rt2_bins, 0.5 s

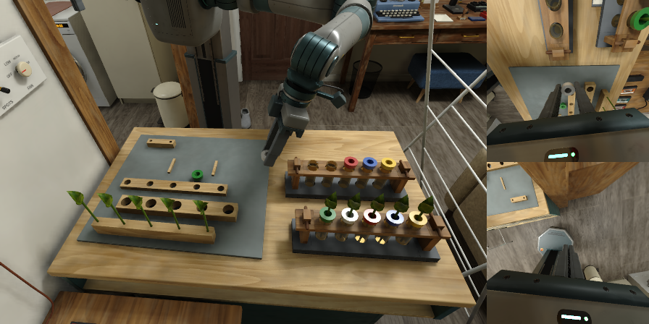R 373 -141 1260, 0 0 -100, 0 -100 0, 2. L 543 573 1018, 14 -28 -95, 90 44 1, 33. Base. Camera 998 744 1485, -62 -33 -71, -43 90 -5

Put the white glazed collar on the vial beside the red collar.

0 128 128 128 128 128 128 243 89 208 140 127 128 114 194 128 128 128
